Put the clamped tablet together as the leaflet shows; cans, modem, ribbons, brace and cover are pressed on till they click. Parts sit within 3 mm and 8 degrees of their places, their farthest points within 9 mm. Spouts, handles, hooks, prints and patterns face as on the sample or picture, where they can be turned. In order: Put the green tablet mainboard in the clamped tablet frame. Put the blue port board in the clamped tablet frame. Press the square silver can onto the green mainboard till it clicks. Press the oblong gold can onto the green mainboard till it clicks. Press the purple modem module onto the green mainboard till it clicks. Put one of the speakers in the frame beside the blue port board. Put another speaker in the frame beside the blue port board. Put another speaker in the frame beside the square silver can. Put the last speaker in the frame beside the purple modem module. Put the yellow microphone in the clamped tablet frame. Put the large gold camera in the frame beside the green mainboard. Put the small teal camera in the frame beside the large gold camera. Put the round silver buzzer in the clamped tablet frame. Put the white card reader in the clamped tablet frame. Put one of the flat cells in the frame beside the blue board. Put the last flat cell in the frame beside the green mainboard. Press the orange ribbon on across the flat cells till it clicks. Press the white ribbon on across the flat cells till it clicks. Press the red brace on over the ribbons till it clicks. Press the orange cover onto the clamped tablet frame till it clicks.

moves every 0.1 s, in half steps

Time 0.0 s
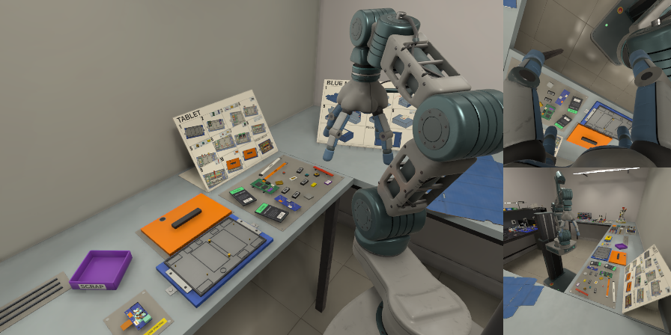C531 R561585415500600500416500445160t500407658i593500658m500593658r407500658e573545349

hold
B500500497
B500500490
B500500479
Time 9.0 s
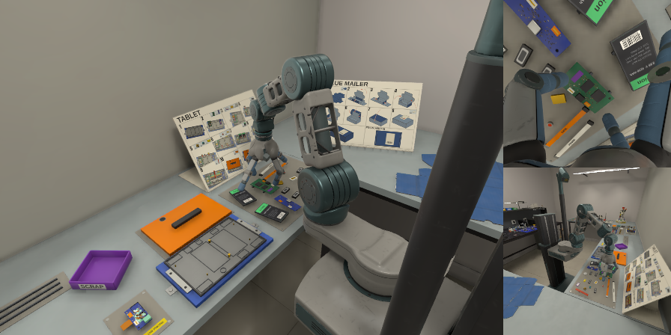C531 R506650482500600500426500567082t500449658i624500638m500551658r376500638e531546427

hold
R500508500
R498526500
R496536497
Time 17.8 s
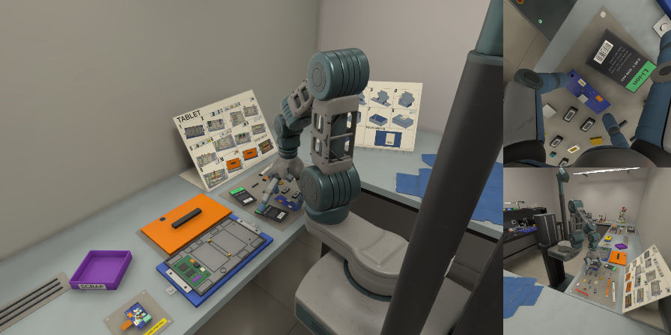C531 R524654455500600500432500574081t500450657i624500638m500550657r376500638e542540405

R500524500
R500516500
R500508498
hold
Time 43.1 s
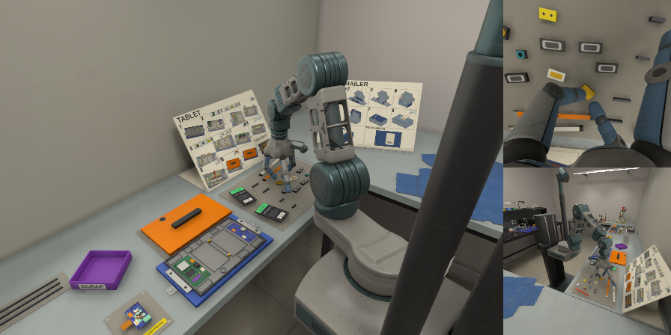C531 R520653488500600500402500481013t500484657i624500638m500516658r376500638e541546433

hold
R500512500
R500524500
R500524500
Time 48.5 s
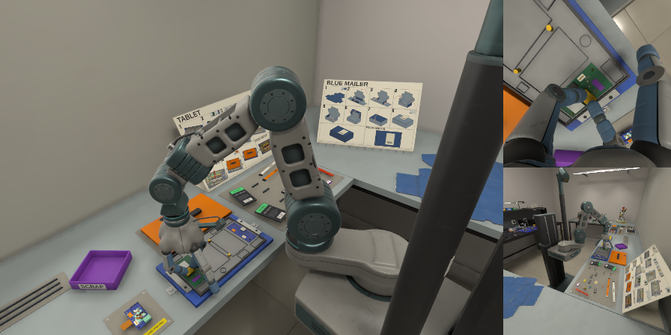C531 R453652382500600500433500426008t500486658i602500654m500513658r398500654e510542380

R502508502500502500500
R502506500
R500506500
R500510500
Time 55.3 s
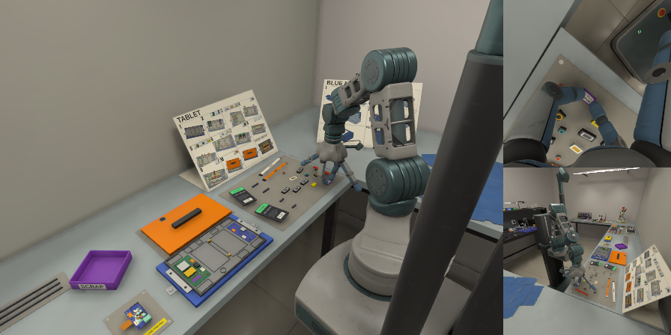C531 R566658486500600500425500434016t500482658i624500638m500517657r376500638e580545433

hold
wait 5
Rt500502500m500499500
Rt500505500m500495500
Rt500505500
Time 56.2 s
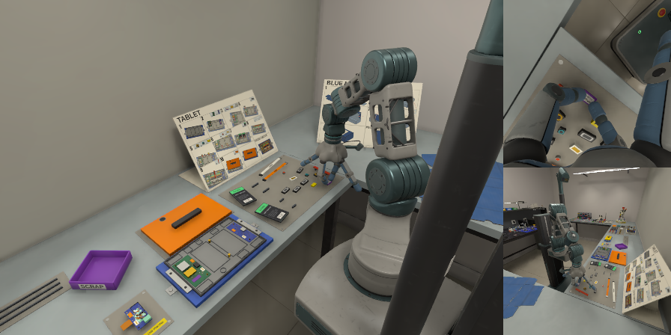C531 R566658486500600500425500434011t500485658i624500638m500515658r376500638e580545433

Rt500506500m500495500
Rt500506500m500499500
Rt500503498m500495497
R500504500t500505496i497500503m500490495r503500503
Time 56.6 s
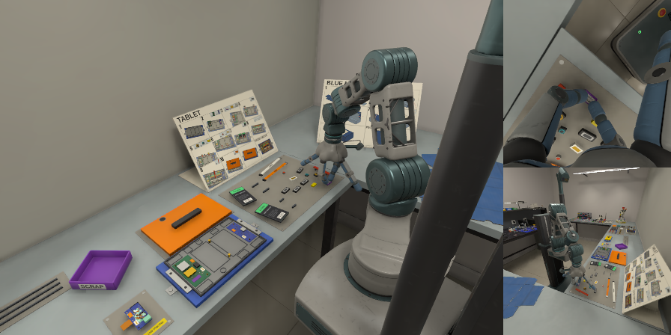C531 R566657486500600500425500434008t500488658i624500638m500515658r376500639e580545433

Ri493500506r507500506
Ri493500506r507500506
Ri493500505r507500505
Ri493500505r507500505
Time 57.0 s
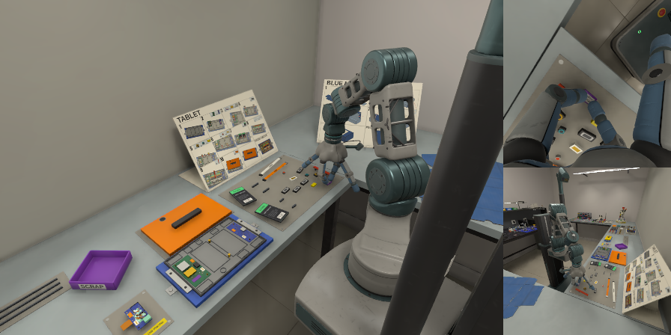C531 R566657486500600500425500434008t500487658i615500645m500515658r385500645e580545433

Ri493500505r507500505
R500496500i493500505r507500505
R500486500i493500505r507500505
R493472493
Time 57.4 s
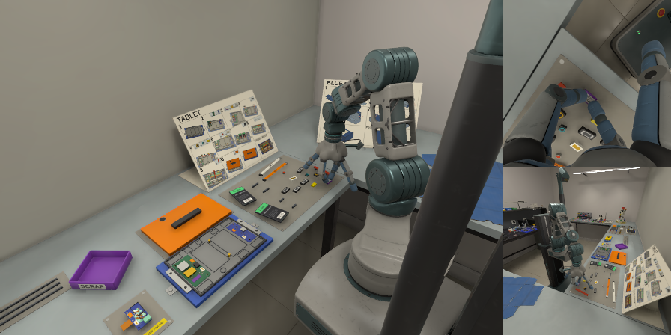C531 R566655486500600500425500434008t500487657i607500651m500515658r393500651e580545432

R481460481
R462462461i501500499r499500499
R443472444
R427486427
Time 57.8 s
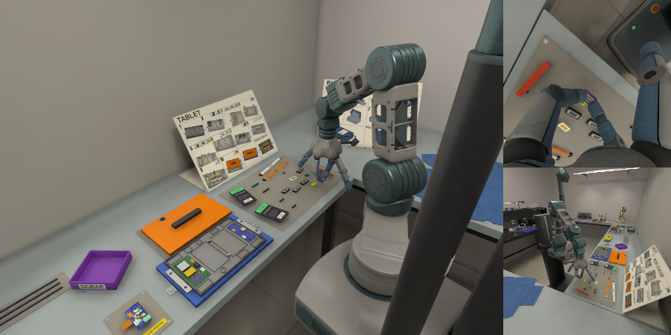C531 R557649477500600501425500434008t500487657i607500651m500515658r393500651e579542423

R422496422498498500500i498500501r502500501
R420500420
R420500420498498500500i497500502r503500502
R419500417
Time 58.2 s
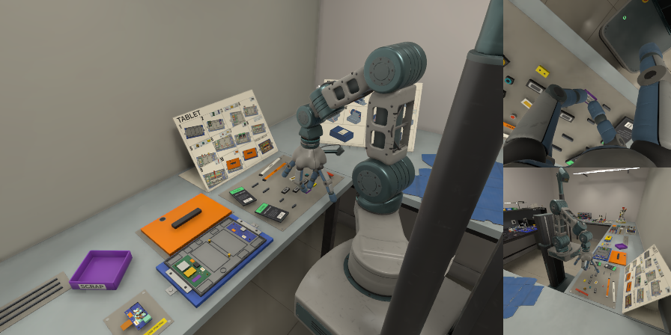C531 R540648460500600500426500433008t500487657i605500653m500515658r395500653e575540414

R418500419500498500500e490500484
R418500419e494502497
R422500418498498502500e486502502
R420500420498498502500e475500502
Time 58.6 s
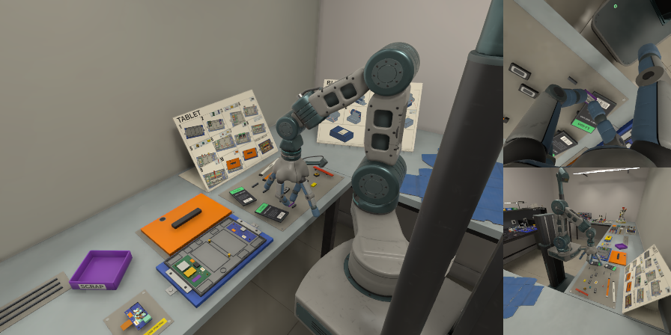C531 R523648443500600501427501432008t500487657i604500653m500515658r396500653e573540412

R416500419e463502502
R419500417
R419500417498498502500
R418500419
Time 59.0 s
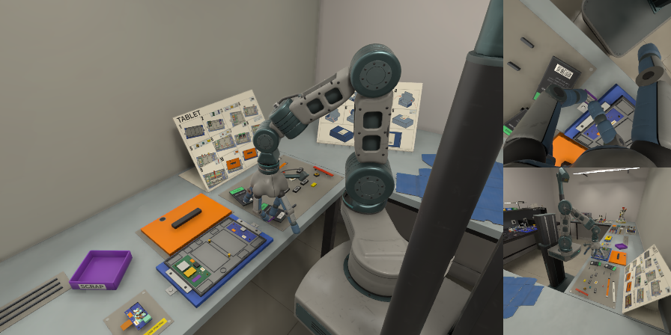C531 R505648425500600500427500431008t500487657i604500653m500515658r396500653e564540412

R420500420500498500500
R420500420500498500500
R420500420
R420500420498498502500
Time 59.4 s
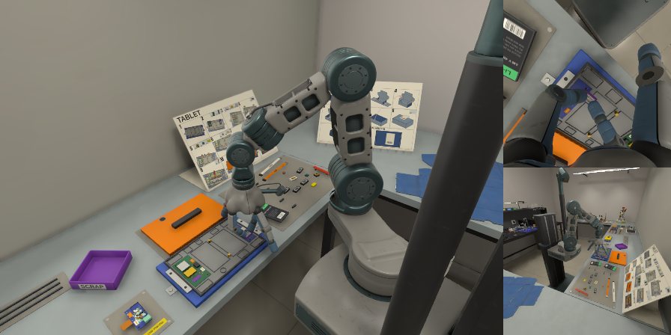C531 R489648408501600500428501431008t500487657i604500653m500515658r396500653e549541410

R418500419
R418500419500498502500
R420500420
R424500422500498500500
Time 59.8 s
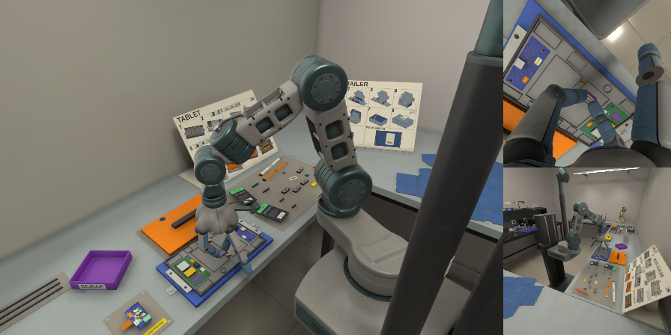C531 R473648393500600500429500430008t500487657i604500653m500515658r396500653e532543404

R427500427
R438504437500498502500
R452508449500498502500
R469510468
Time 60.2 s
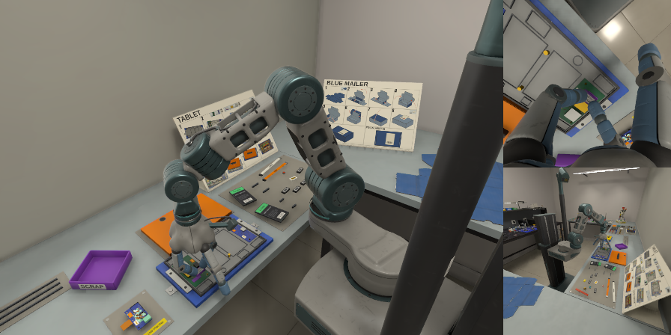C531 R460649380501600501430501429008t500487657i604500653m500515658r396500653e519546396

R484514485
R496512497
hold
hold
hold
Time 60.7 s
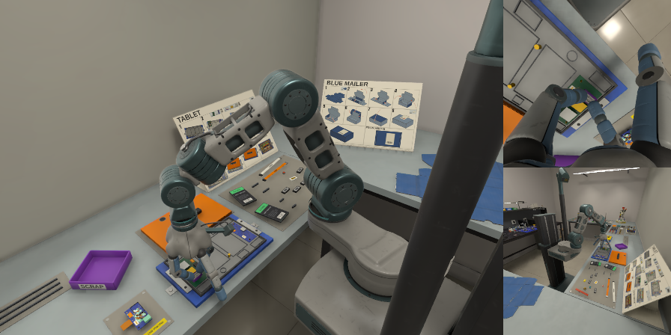C531 R458651378500600500430500429008t500487657i604500653m500515658r396500653e516547395

R500504500
R500508500
R500508500
R500506500
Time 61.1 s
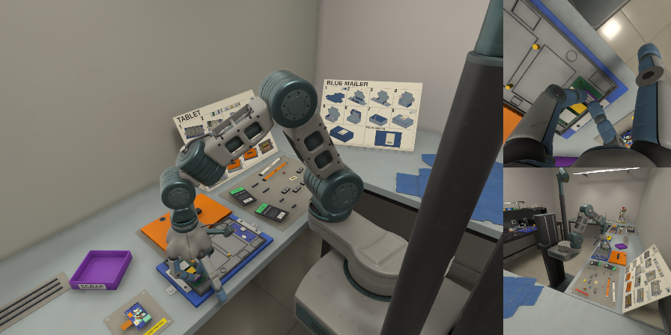C531 R458653378500600500430500429008t500487657i604500653m500515658r396500653e516548395

R500508500
R500510500
R502514500
R502518500
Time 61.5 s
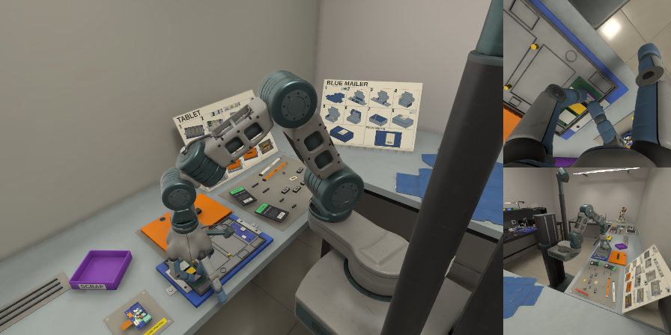C531 R458653378500600500430500429008t500487658i604500653m500514658r396500653e516548395

hold
hold
R502508502
R502500502
hold
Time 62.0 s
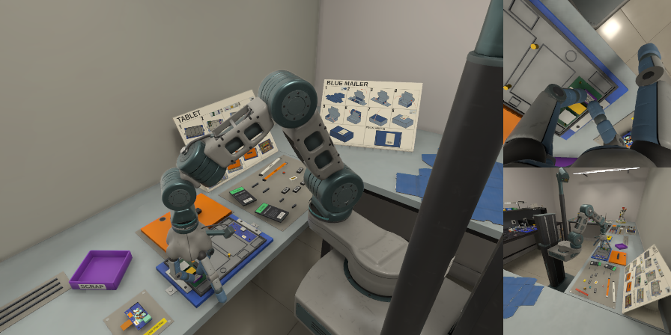C531 R458653378500600500430500429008t500487657i604500653m500514658r396500653e516548395

hold
R500500500
hold
Ri501500499r499500499
Rt500504498i506500496m500494497r494500496
Rt500500499i512500492m500499498r488500492
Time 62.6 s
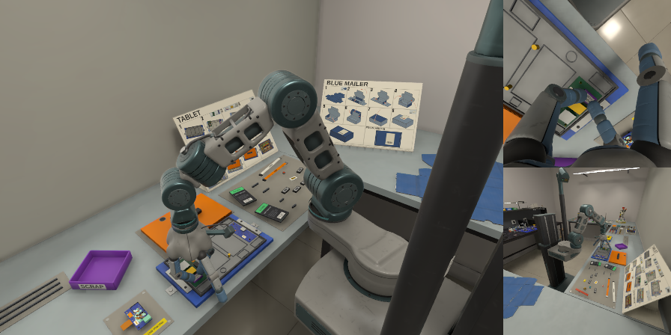C531 R458653378500600500430500429008t500487658i605500652m500514658r395500652e516548395

Rt500497500i514500490m500502500r483500487
Ri514500489
Ri510500492r491500492
hold
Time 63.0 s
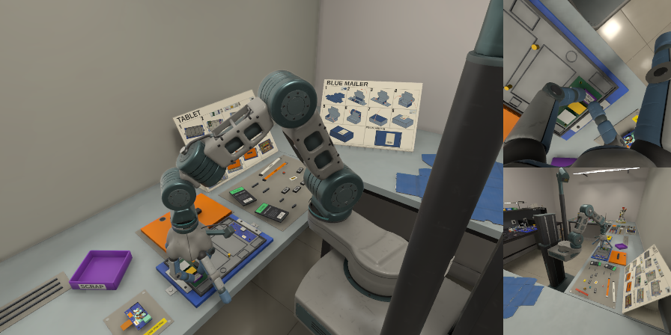C531 R458653378500600500430500429012t500484657i622500640m500515658r378500640e516548395

Rm500501500r498500499
hold
R500494500
R500490500
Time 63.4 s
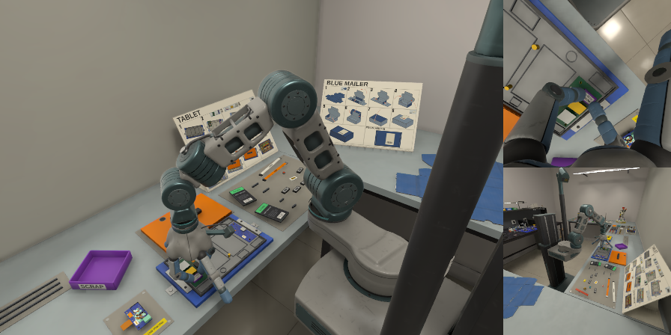C531 R458653378500600500430500429013t500484658i624500638m500516658r376500638e516548395

R500486500
R500484500
R500488500r500500499
hold
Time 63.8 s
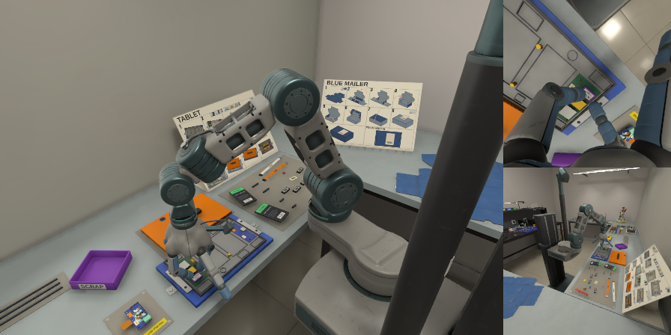C531 R458650378500600500430500429013t500484658i624500638m500516658r376500638e517547395

hold
hold
R507500509t500495500m500505500
R513498520500498500500
R523498534
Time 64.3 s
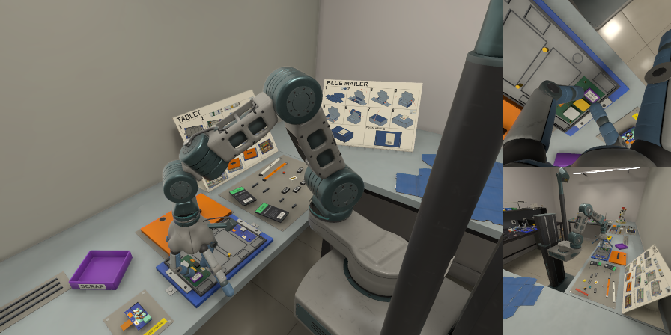C531 R459650380500600500430500429020t500480657i624500638m500520658r376500638e518547396

R533500548500498500500
R544500564500498500500
R554500578500496500500
R559500585
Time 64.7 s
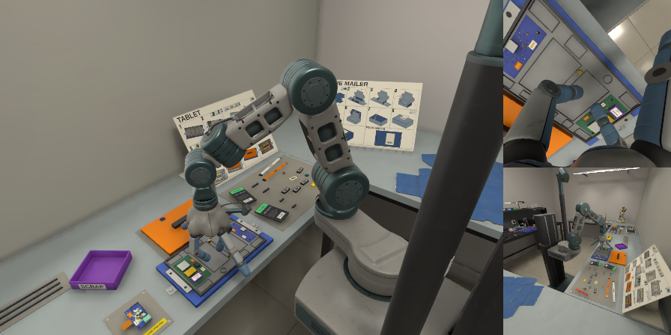C531 R469650395500600500432500427023t500479658i624500638m500521658r376500638e527544402

R562500589500498500500
R562498591500498498500
R562498591500496498500
R562500589
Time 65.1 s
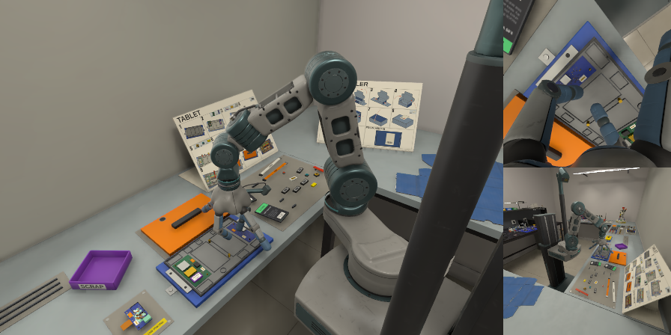C531 R483650414500600500434500425023t500479658i624500638m500521658r376500638e540542410

R562500591500498500500
R562500591500498500500
R562500589
R562500589502498498500
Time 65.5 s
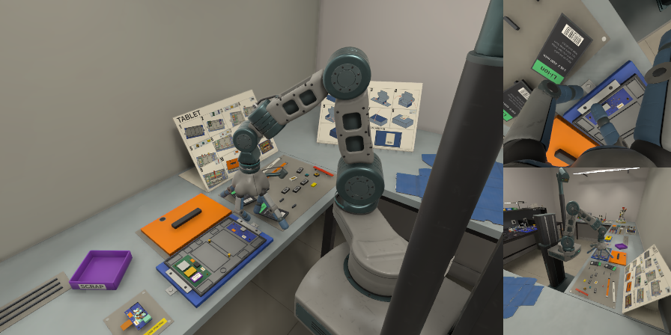C531 R494650431500600499434499425023t500479658i624500638m500521658r376500638e550542415

R562500589502496498500
R562500591500496500500
R562500591500498500500
R562500591502498500500
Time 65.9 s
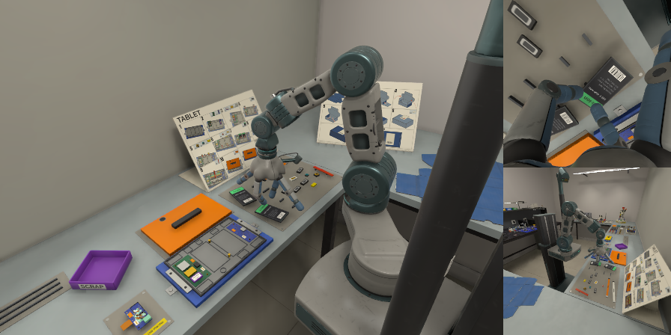C531 R509650452500600499437499423023t500479658i624500638m500521658r376500638e557542419

R560500589502498500500e527508531
R557502585502498500500e523510532
R554502578500496500500e517510529
R544504564e512510526
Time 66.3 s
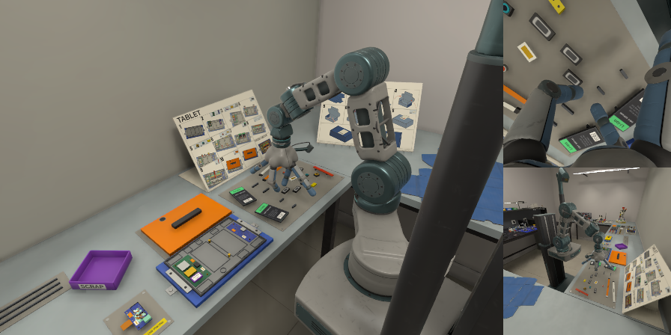C531 R521650469500600499439499421023t500479658i624500638m500521658r376500638e562544426

R534508550502498498500
R519512530
R508512513
hold
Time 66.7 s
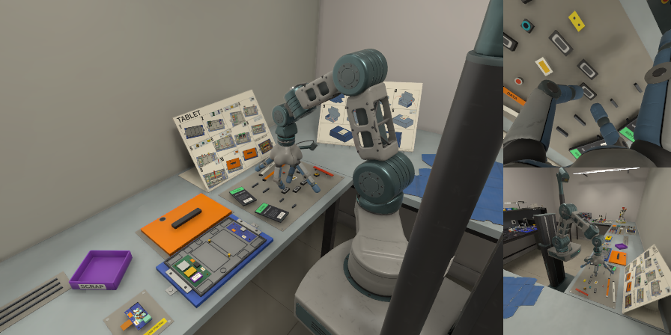C531 R525652475500600500439500421023t500479658i624500638m500521658r376500638e562545430

R502502500500500500500
hold
hold
R498512500
R498522498
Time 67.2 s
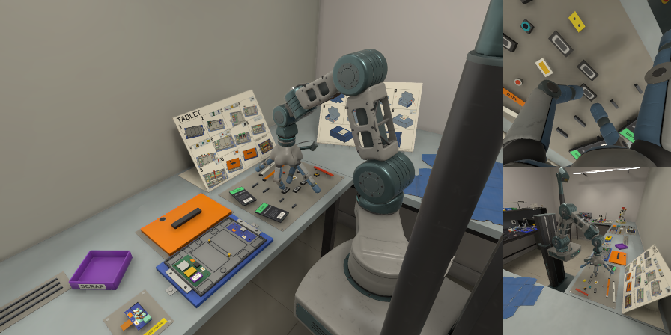C531 R525653475500600500439500421023t500479658i624500638m500521658r376500638e562546430

R500524498
R500518500
hold
hold
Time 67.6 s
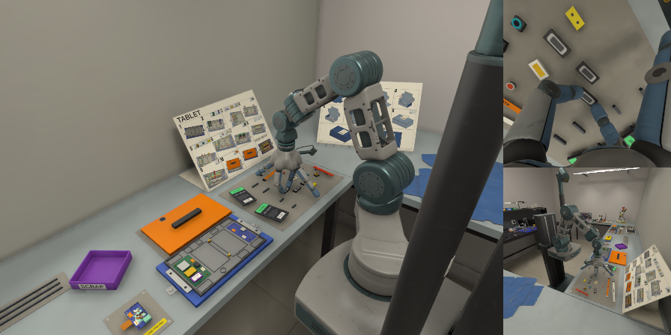C531 R525657475500600500439500421023t500479658i624500638m500521658r376500638e561547432

hold
hold
Rt500505500m500495500
hold
Rt500505500m500495500
